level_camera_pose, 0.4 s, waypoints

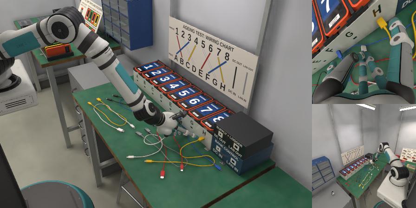R 97 812 968, 59 72 36, -61 69 -38, 0, tips 0 -5 148, 89 -29 145, 6 4 151, -7 4 151, -89 -29 145. Base. Camera 861, -1 57 82, 100 1 0
R524703492559572536439569462000t500500500i500500500m500500500r500500500l500500500 B500500500

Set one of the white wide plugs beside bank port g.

R524706491561574528441567454000t500511493m490490494r511491493
